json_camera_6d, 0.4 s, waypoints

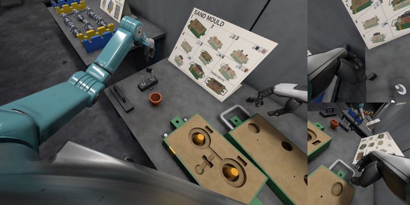R 401 20 435, 1 55 84, -46 -74 49, 28, tips 15 26 124, 24 69 125, 6 69 125. L -26 -245 670, 0 55 84, -41 76 -50, 28, tips 15 -25 124, 23 -68 126, 6 -68 126. Base. Camera 527, 0 -55 -84
{"right": {"position": [0.401, 0.020, 0.435], "rotation": [-0.888, 0.388, -0.246, -0.460, -0.741, 0.489], "gripper": 0.028, "thumb": [0.015, 0.026, 0.124], "index": [0.024, 0.069, 0.125], "middle": [0.006, 0.069, 0.125]}, "left": {"position": [-0.026, -0.245, 0.670], "rotation": [0.911, 0.345, -0.225, -0.412, 0.763, -0.499], "gripper": 0.028, "thumb": [0.015, -0.025, 0.124], "index": [0.023, -0.068, 0.126], "middle": [0.006, -0.068, 0.126]}, "base": [0.000, 0.000, 0.000]}

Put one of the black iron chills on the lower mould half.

{"right": {"position": [0.401, 0.020, 0.435], "rotation": [-0.888, 0.388, -0.247, -0.460, -0.741, 0.490], "gripper": 0.028, "thumb": [0.015, 0.025, 0.124], "index": [0.024, 0.069, 0.125], "middle": [0.006, 0.068, 0.125]}, "left": {"position": [-0.026, -0.209, 0.728], "rotation": [0.911, 0.345, -0.225, -0.412, 0.762, -0.499], "gripper": 0.028, "thumb": [0.016, -0.025, 0.124], "index": [0.023, -0.068, 0.126], "middle": [0.006, -0.068, 0.126]}, "base": [0.000, 0.000, 0.000]}
